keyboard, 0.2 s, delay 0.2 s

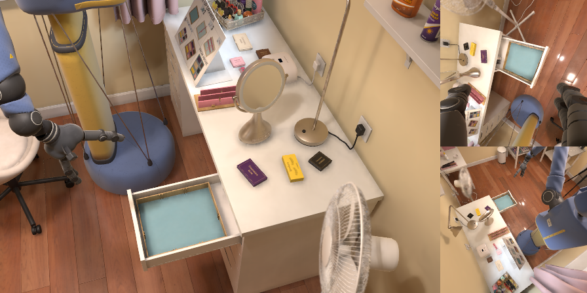R -352 1009 777, 43 87 25, -74 50 -44, 152, tips 0 -92 177, 15 90 178, -15 90 178. Base. Camera 1558, 1 77 63, 100 -2 0

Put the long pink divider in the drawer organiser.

> d12 f23 w34 k6 e3 x21 thumb 0 3 0 index 0 -4 -1 middle 0 -4 -1
